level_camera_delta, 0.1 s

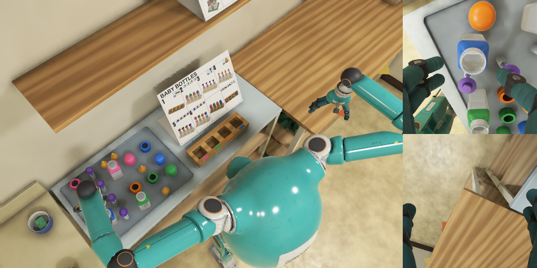R 554 1172 772, 0 100 0, -95 0 30, 126, tips 0 -75 146, 12 74 147, -12 74 147. L -361 1303 384, 1 100 -1, -35 1 94, 62, tips 0 40 145, 12 -38 147, -12 -38 147. Base. Camera 1453, 1 87 49, 100 -2 0

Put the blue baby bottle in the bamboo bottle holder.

R500500500 L498502504500500500501t500500500i500499500m500500500 B500500500
